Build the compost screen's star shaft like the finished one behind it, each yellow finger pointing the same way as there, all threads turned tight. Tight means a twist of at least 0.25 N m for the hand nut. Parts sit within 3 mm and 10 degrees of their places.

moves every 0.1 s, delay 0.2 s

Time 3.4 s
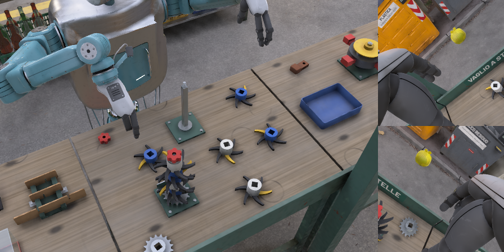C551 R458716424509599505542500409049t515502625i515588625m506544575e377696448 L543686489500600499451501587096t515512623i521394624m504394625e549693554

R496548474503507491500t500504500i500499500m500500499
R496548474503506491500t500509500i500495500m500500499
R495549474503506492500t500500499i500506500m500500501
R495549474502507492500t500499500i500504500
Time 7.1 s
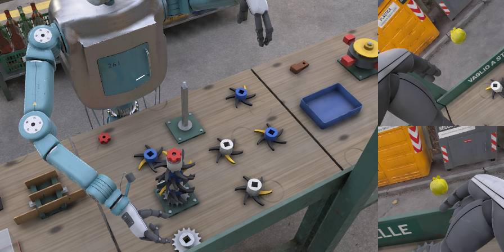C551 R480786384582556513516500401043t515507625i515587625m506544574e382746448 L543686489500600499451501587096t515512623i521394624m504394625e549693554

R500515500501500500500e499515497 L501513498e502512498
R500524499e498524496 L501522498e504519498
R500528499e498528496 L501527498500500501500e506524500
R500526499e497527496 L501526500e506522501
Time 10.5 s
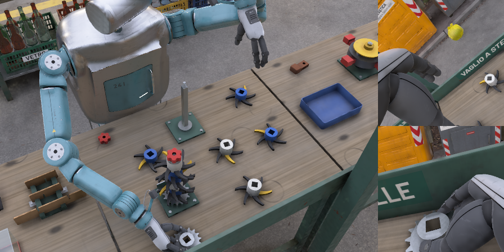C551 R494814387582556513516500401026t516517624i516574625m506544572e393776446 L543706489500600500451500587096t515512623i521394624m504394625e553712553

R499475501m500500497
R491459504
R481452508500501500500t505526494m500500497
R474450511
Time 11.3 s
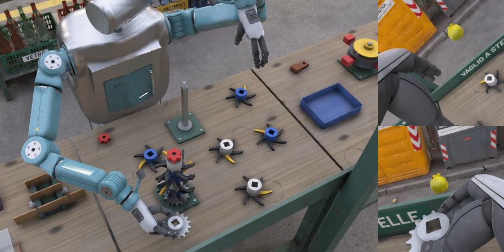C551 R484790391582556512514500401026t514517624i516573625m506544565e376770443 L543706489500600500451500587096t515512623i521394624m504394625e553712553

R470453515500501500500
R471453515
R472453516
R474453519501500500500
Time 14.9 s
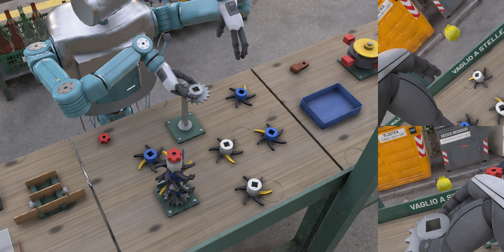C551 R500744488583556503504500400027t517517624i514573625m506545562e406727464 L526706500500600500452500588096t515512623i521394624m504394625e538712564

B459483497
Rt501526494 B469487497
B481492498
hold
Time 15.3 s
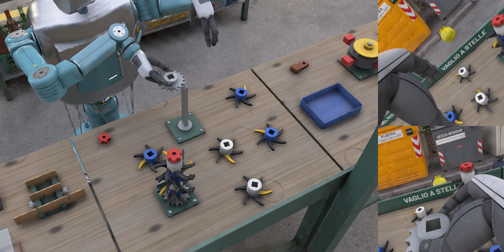C551 R481744501583556502503499400027t517517624i514573625m506545562e387727479 L508706513500600500453500588096t515512623i521394624m504394625e519712577

hold
hold
hold
hold
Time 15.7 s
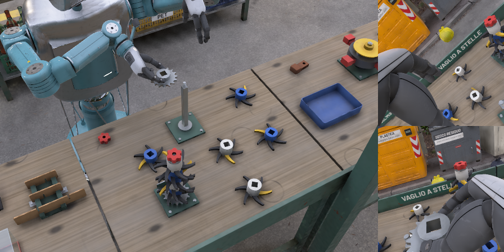C551 R476745505583556502502500400027t515517624i514573625m506545562e382727482 L502706517500600500453500588096t515512623i521394624m504394625e515712580

hold
hold
R513499501e508497506
R526499501e515487514
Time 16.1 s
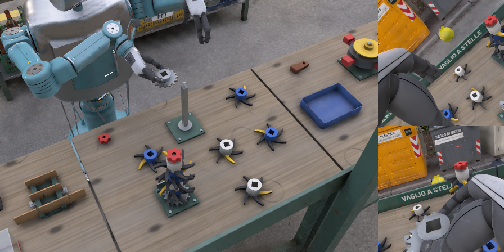C551 R476744505583556502502500400027t515517624i514573625m506545562e382727482 L502706517500600500453500588096t515512623i521394624m504394625e515712580

R533499502500500499500e517478519
R532499501e519484520
R525503501499501499500e515496514
R516509501
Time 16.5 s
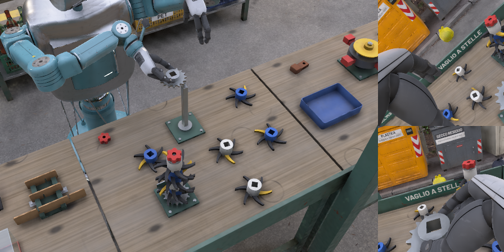C551 R485745506583556502502500400027t515517624i514573625m506545562e387722487 L503706517500600500453500588096t515512623i521394624m504394625e515712580

R507515501
R502520500
R500522500
R499524500e503520497
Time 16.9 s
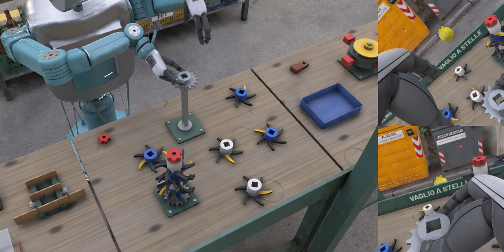C551 R493749506583555500501499400027t515517624i514573625m506545562e392723492 L503706517500600500453500588096t515512623i521394624m504394625e515712580

R499527500
R499534500
R500539500e502529498
R500544500e502540499
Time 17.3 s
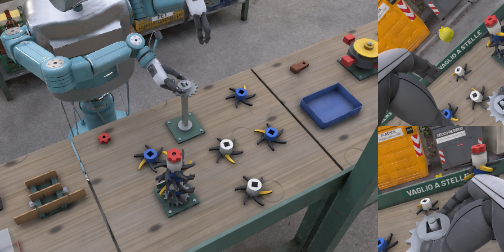C551 R493760506583555500501499400027t515517624i514573625m506545562e393731490 L502706517500600500453500588096t515512623i521394624m504394625e515712580

R500546500e499549500
R500546500e498546502
R499546501e500526504
R499546501e505506506
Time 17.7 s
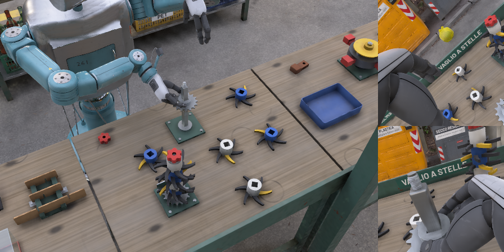C551 R493778506583555500501499400027t515517624i514573625m506545562e394747490 L502706517500600500453500588096t515512623i521394624m504394625e515712580

R500543500e508497508
R500540500e510497510
R500530500e509499509
R500521500t502520496i503480495e506500507
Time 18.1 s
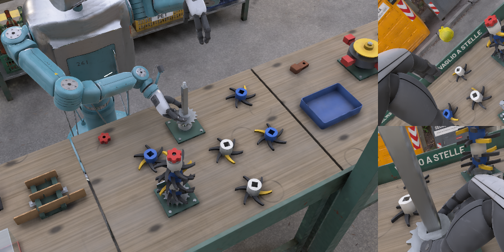C551 R493796506584555500501498400027t515517624i514573625m506545562e396753493 L502706517500600500453500588096t515512623i521394624m504394625e515712580

R500511500t501507499i501493499e503500503
Rt500499500i500501500e501499501
Rt499499500i500501500
Rt499498500i500501500
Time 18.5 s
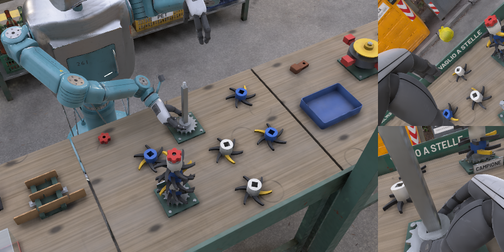C551 R493808506584555500501499400027t515517624i514574625m506545562e399753496 L502706517500600500453500588096t515512623i521394624m504394625e515712580

Rt499498500i500502500
Rt499495500i500506500m500500502
Rt499492500i500509500m500499506
Ri501509500m500498507
Ri501506500m500499507
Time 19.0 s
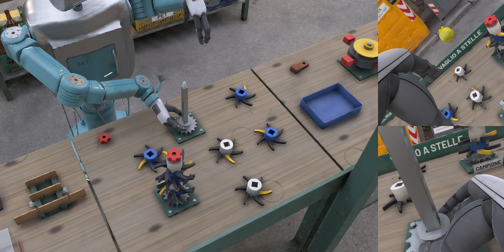C551 R493808506584555500501499400034t516513624i514579625m506545563e399753496 L502706517500600500453500588096t515512623i521394624m504394625e515712580

Rt500501500m500500506
Ri501500500
Rt500505500i500496500
Rt500508500i500492500m500500499
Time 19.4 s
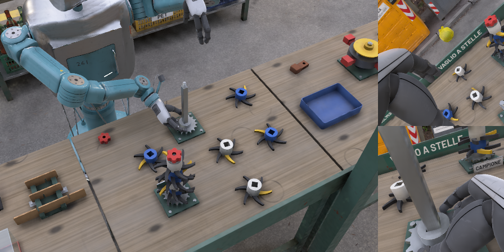C551 R493808506583555500501499400041t515508624i515586625m506543572e399753496 L502706517500600500453500588096t515512623i521394624m504394625e515712580

Rt500510500i500489500m500500497
Rt500499500i500502500m500500501
Ri500505500 Li499500500m500507500
Rt500497500i500506500 Li497500500m500533494
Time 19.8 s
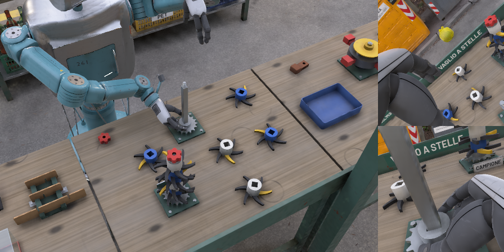C551 R493808506583555501502499400033t515512625i515577625m506543571e399753496 L502706517500600500453500588096t515512623i521394624m504394625e515712580

Ri500502500 Li495500500m501555473
Li495500500m502550457
Lm502527461
Rt500501500
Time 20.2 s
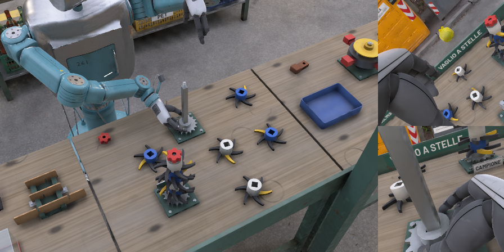C551 R493808506583555500501499400038t515510625i515583625m506543574e399753496 L502706517500600500453500588085t515512623i518395624m504430617e515712580

Lm500503492
Lm500500495
hold
hold
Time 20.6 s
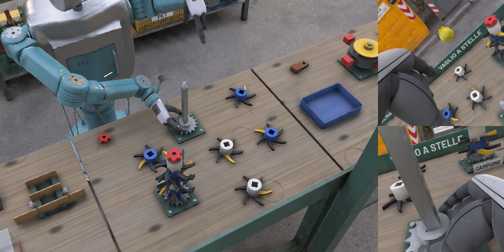C551 R493808506583555500501499400038t515510625i515583625m506543574e399753496 L502706517500600500453500588071t515512623i515395624m506457578e515712580

hold
hold
R490494500 L493508498499498502500t500495502i500510502e502502504
R478487500 L485518495498495504500t500490502i500516502e504504508
R468479499500500501500e479489477 L478528492497493505500t500489501i500515501e505503512
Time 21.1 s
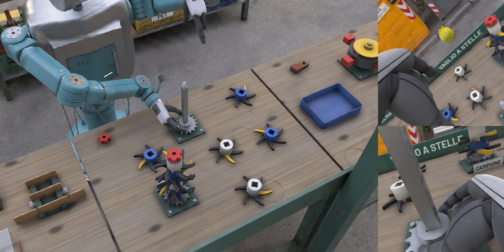C551 R493808506583555500501499400038t515510625i515583625m506543574e399753496 L502706517500600500453500588072t515512623i515395624m506456575e515712580

R461475497500500502500e471493473 L473534490496492506500t500488500i500509500e504502513
R456477490500500503500e466489471 L471539489495491507500t500490500e504506507
R455482481500500505500e464478473 L471541489495490508500t500498500i500504500m500500499
R455486475500500506500e461474475 L472542489495490508500t500490500i501514499m500500497
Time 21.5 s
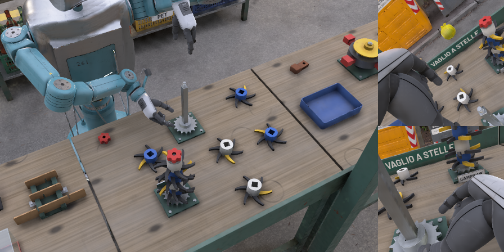C551 R478799505582557501501499400038t516510625i515583625m506543574e390749487 L492719513492600494444501583049t515498625i515412626m506456575e517713584

R455488472500500506500 L473542489494490508500t500498500i500500499m500501500
R456490471501500506500 L473543488494490507500t500492500i500503500m500500499
R456490471501500506500 L475544487494490507500t500502499i500493500m500500501
R456490471500500506500 L477545487493490507500
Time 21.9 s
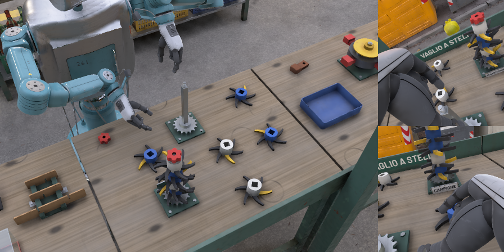C551 R458793494578563501502499400038t516510625i515583625m506543574e374740476 L479738508483597484432500573039t515491625i516419625m506457573e518719583

R456490471500500506500 L479546487493490506500t500503500
R457490471500500506500 L483547486493490506500e497521481
R457491470500500506500 L487549486493490506500e497523483
R458491471500500506500 L493550486493490505500e497527485
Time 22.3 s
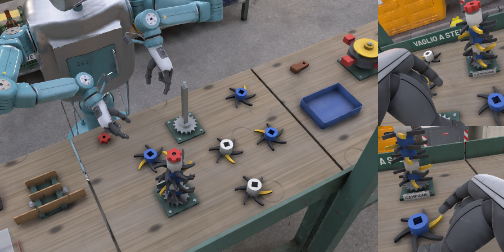C551 R439789482572570501502500400038t515510625i515583625m506543574e351732470 L469757501478593471422500562042t515493624i516414625m506456574e518726575

R460491474500501506500 L498550485492490505500
R468492479500501504500 L502549484492490505500
R477495485500500503500 L504550483492489504500
R488498492 L503548482492490504500
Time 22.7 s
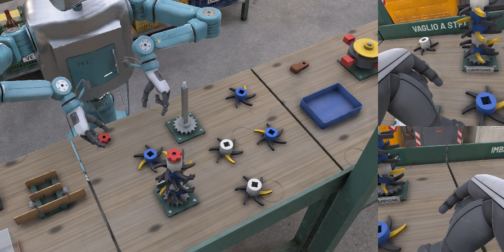C551 R421785470566575501501500400038t515510625i515583625m506543574e327726472 L467779494476587458413500550042t515493625i516414625m506456574e517738569

L501544482492491503500
L499535484494493502500
L498524487495494502500
L499512493
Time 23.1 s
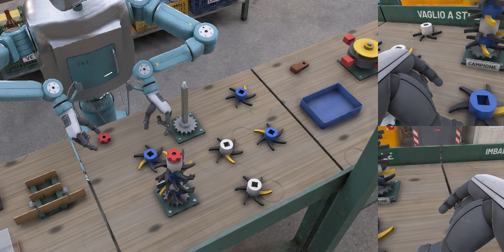C551 R417785467564576501502500400038t515510625i515583625m506543574e319726475 L468798486478581446407500537042t515493625i516414625m506456574e514754565

hold
L500500500
hold
hold
hold
